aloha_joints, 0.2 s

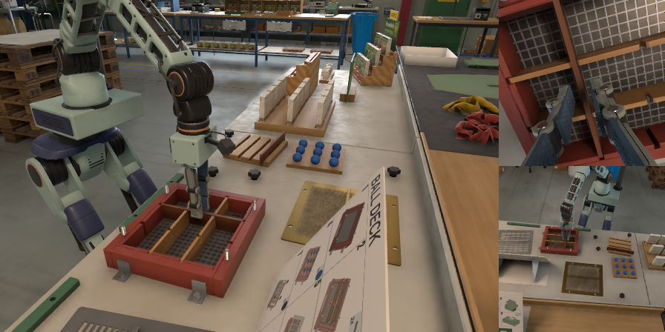R joints 21 49 10 79 -9 53 -22, 599 -154 62, 0 0 -100, 23 -97 0, 22. Torso joints 339. Base. Camera 1030 -649 500, -46 76 -46, 85 52 0
[0.369, 0.847, 0.169, 1.385, -0.159, 0.924, -0.390, 0.16, 0.339, 0.000, 0.000, 0.000]

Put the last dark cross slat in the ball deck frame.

[0.360, 0.784, 0.188, 1.387, -0.159, 0.986, -0.420, 0.16, 0.338, 0.000, 0.000, 0.000]
